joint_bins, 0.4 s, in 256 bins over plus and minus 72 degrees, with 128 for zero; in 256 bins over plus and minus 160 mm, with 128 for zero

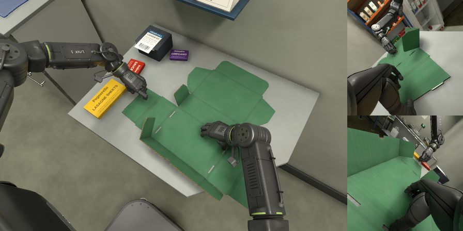R joints 50 26 -59 73 85 -66 -60, 532 -59 13, 2 3 -100, 0 100 3, 73, tips 13 -3 104, 17 83 105, 3 81 105, -10 83 102, -23 83 88. L joints 85 50 -123 69 -25 52 76, 517 280 22, 1 -10 -100, -7 99 -10, 30, tips 13 -10 91, 13 -68 91, 5 -37 63, -8 -34 56, -18 -33 50. Torso joints 743. Base. Camera 267 -164 751, 32 34 -89, 61 -79 -8

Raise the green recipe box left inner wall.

128 128 128 128 128 128 128 253 128 127 128 128 128 128 128 129 128 128 128 128 128 128 128 127 128 128 127 128 129 127 95 128 128 128 128 128 128 128 128 128 128 128 128 128 128 128 128 128 128 128
